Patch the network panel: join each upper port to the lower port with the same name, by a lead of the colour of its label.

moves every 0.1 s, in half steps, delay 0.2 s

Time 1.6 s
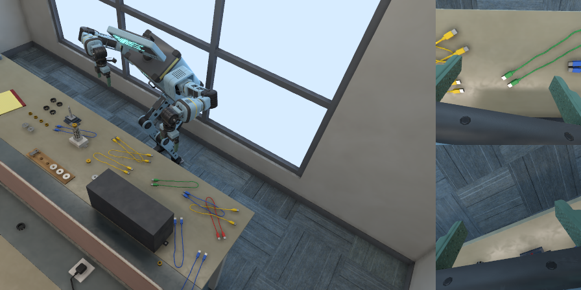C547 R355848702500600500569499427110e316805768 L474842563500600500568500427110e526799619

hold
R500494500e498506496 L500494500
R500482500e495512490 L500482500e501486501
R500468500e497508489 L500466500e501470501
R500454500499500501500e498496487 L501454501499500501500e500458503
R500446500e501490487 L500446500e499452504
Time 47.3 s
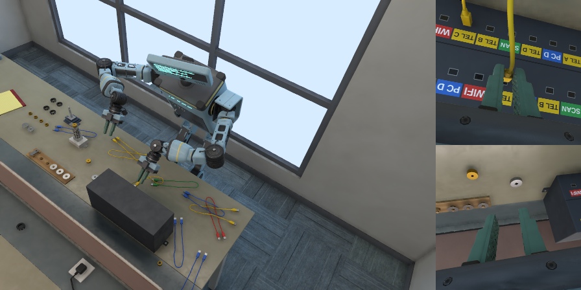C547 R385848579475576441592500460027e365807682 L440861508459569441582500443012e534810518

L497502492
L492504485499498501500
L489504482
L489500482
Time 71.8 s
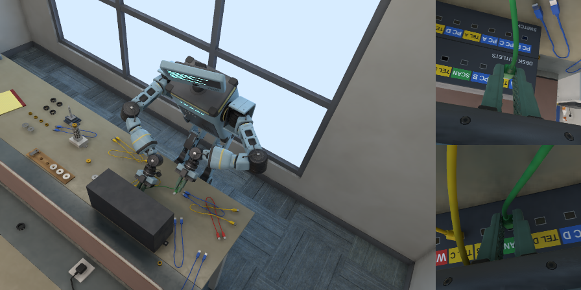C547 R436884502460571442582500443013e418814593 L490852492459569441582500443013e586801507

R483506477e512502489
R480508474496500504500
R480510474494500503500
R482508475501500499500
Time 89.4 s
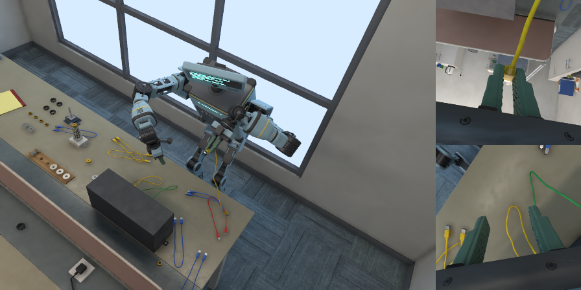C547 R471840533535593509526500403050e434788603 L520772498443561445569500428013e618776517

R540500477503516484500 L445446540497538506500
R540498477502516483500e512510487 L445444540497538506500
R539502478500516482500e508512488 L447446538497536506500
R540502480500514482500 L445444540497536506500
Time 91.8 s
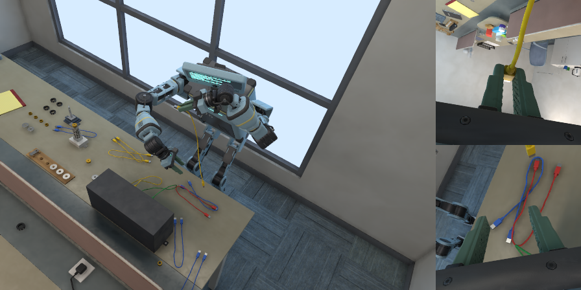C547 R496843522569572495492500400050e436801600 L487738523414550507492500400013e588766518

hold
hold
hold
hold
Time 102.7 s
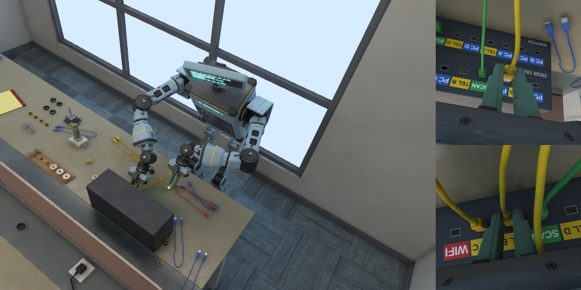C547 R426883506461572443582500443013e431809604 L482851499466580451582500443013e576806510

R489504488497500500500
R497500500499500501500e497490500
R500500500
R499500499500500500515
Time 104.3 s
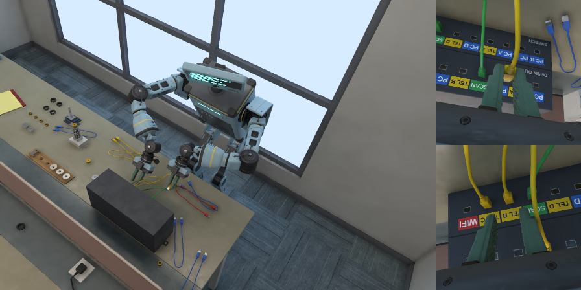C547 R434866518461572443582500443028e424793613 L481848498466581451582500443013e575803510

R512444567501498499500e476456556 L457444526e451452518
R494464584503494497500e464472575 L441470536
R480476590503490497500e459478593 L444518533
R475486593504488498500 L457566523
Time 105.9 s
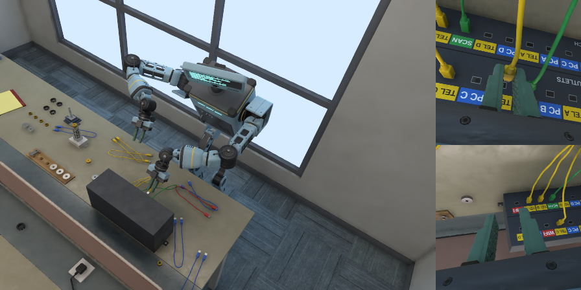C547 R427848570475576440592500462028e409789671 L456860496467581451582500443013e551811520

L494502495495498506500
L487502488489498509500e499500501
L487502485492500506500e492498503
L488498484
L489500485
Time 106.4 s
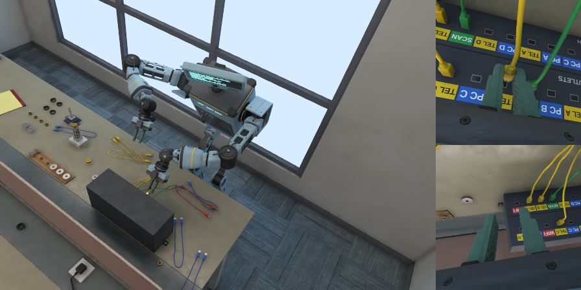C547 R427848570475576440592500462028e409789671 L454861494464577447583500444013e550811521

L489502485
L489502485
L489500485499500501500
L489502482
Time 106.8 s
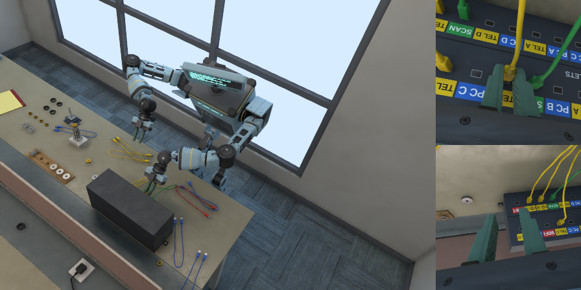C547 R427848570475576440592500462028e409789671 L452861490463577447582500443013e548812522

L486504477496500502500
L485506475493500505500
L482508473492500506500
L486508477499500501500
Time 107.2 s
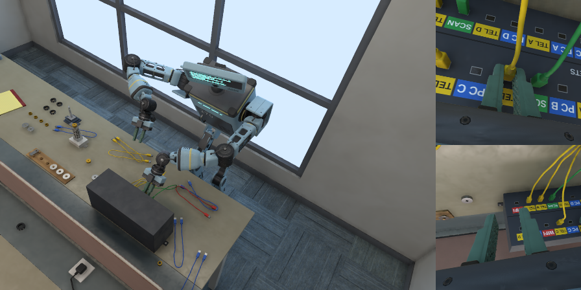C547 R428847570475576440592500462028e409789671 L450861488463576446583500444013e546812523

L486506477506500497500
hold
hold
hold
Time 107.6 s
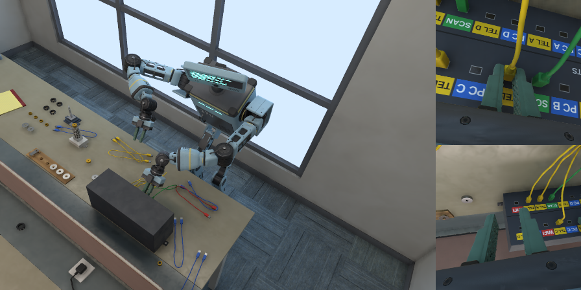C547 R428847570475576440592500462028e409789671 L450861488465578448583500444013e545812524

L483506474
R496504496 L483506471
hold
hold
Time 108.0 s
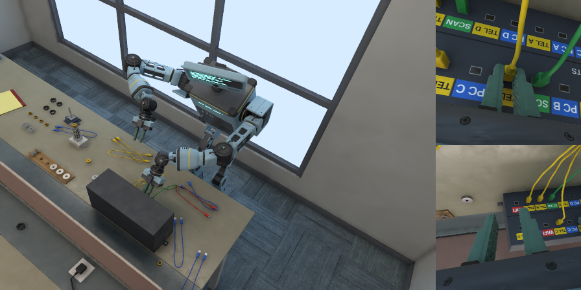C547 R428847570475576440592500462028e409789671 L450861488465578448583500444013e544812525

L491502486497500503500
L499500499499500501500
L497500500500500500500
L496500499500500500514
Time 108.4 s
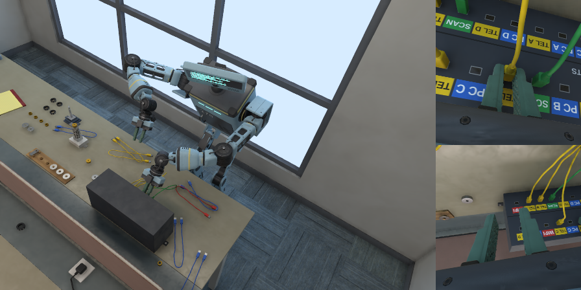C547 R427848570475576440592500462028e408789671 L450861488465578448583500444013e546812524

hold
hold
hold
L503498503e503490497
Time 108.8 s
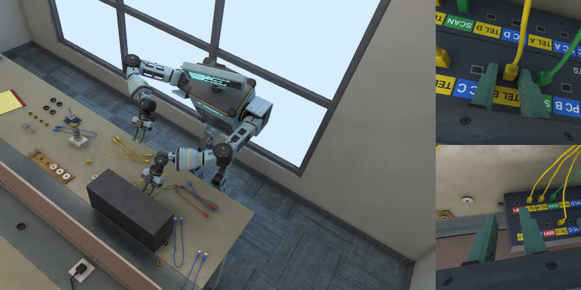C547 R427848570475576440592500462028e408789671 L449861488465578448583500444027e545812524

L508484510
L514470518
L524460524
L535454527500498500500
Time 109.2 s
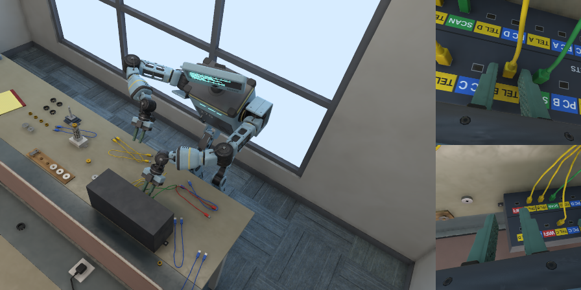C547 R427848570475576440592500462028e409789671 L451858490465578448583500444027e547809523

L552460520501488499500
L569474511503478497500
L578488497504470498500e544486478
L581502487504466498500e539492481
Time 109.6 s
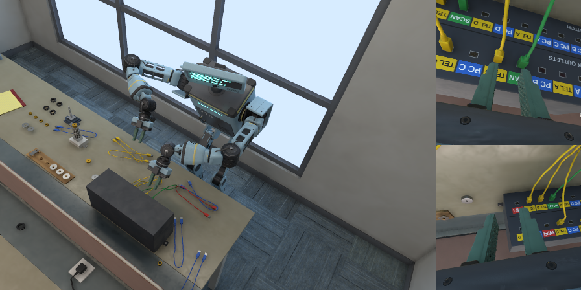C547 R427848570475576440592500462028e409789671 L462849494470579446587499451027e555805517

L583512480504464498500e540500482
L581518479504462498500e535506486
L578522476504460498500e536510487
L578524476503462500500e529512489
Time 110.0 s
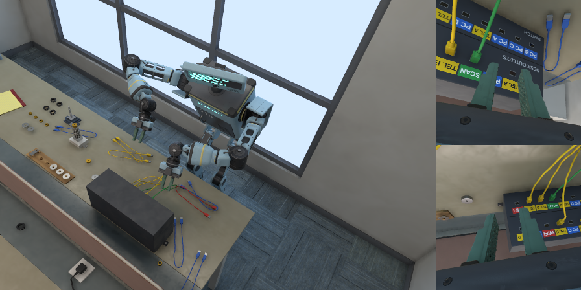C547 R427848570475576440592500462028e409789671 L480851491486580442597500476027e564804513

L578524476504462498500e535512488
L577522475504462498500e532512491
Re499506499 L577524475503462500500e535514491
L577520475503462500500e536512492
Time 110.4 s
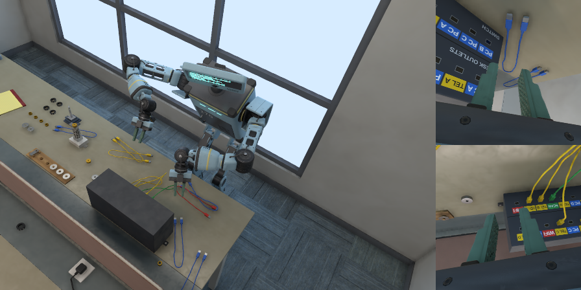C547 R427848570475576440592500462028e409789671 L497856485503582443600500505027e572807511

L578524479504462498500e536514492
L577522478503462500500e538514494
L577524478503462500500e539516495
L575522476503462503500e539512495
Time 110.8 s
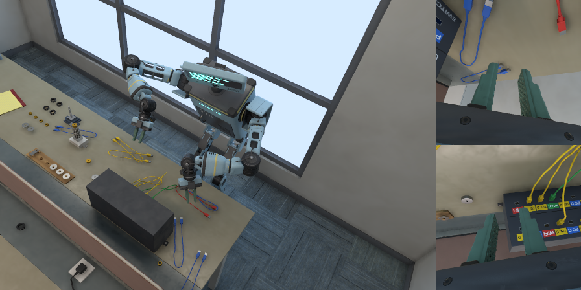C547 R427848570475576440592500462028e408790671 L514861480519583448594500534027e581810509

L575524479503462503500e541512497
L575522479503462500500e540512498
L574520478503462503500e541510499
L574522481503462503500e540512501
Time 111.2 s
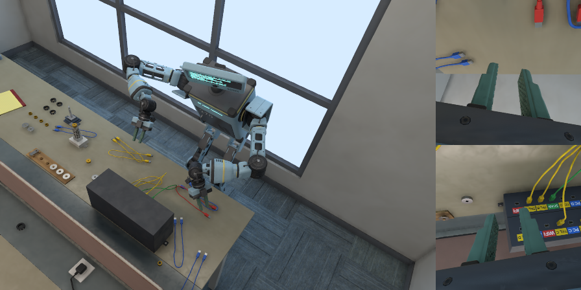C547 R427848570475576440592500462028e408790671 L531866476532585457580500560027e590813508

L570520482501462501500e538510502
L564520483501466501500e531508501
L552516485501470501500
L539512490501474501500
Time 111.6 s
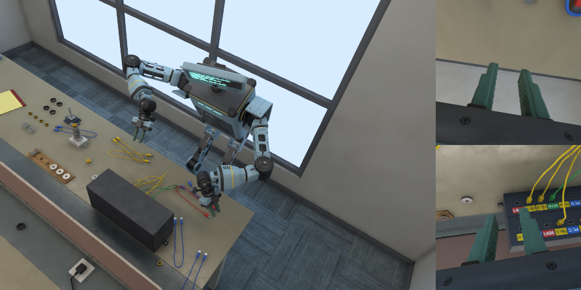C547 R427848570475576440592500462028e408790671 L547871471541586469560500580027e598815509

L520506496501484501500
hold
R500500500 L500500500
hold
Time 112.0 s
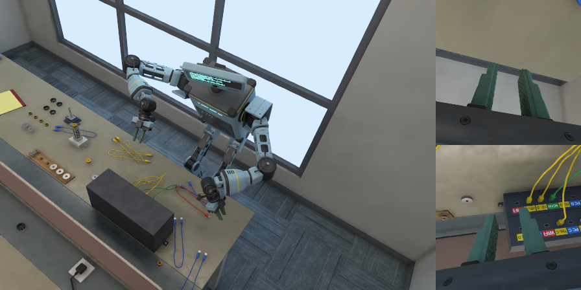C547 R427848570475576440592500462028e408790671 L552872470543587475549500587027e600816509

hold
B500496500
B500489500
B500482499
B500476499
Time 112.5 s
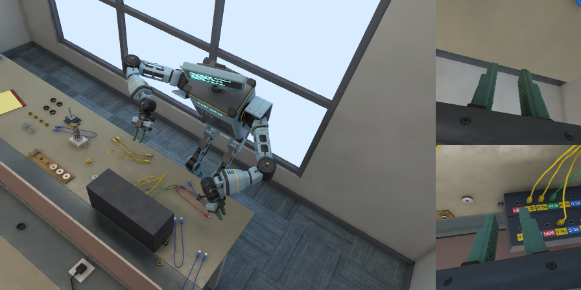C547 R426848570475576440592500462028e407790672 L551873471543587475550500587027e599816510

B500472499
B500469499
B500468499
B500469499
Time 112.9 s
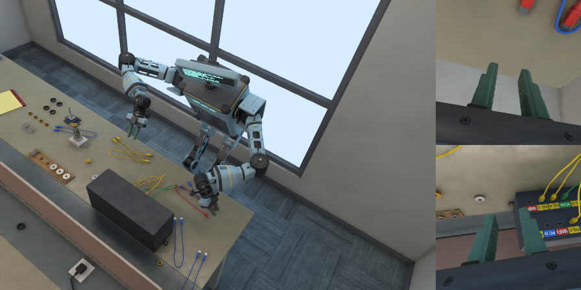C547 R416848578475576441592500461028e397790679 L540873478543587475550500587027e589816517

B500471499
B500475499
B500482499
B500489499
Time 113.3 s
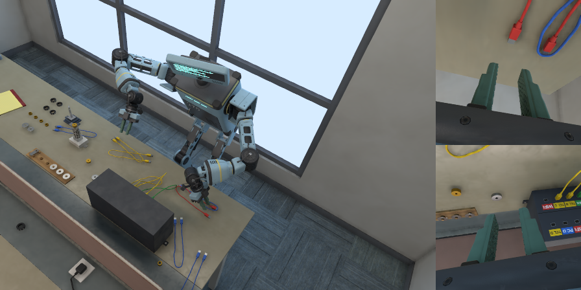C547 R404848586475576440592500461028e386790687 L529872485543587475550500586027e578816524

hold
hold
hold
hold
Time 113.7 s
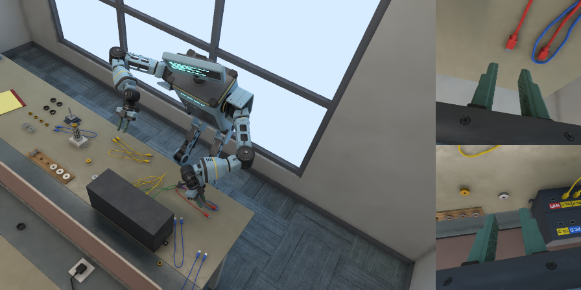C547 R402848588475576441592500461028e384790689 L526872487543587475550500586027e575816525

hold
L501528501
L501552501
L501542501
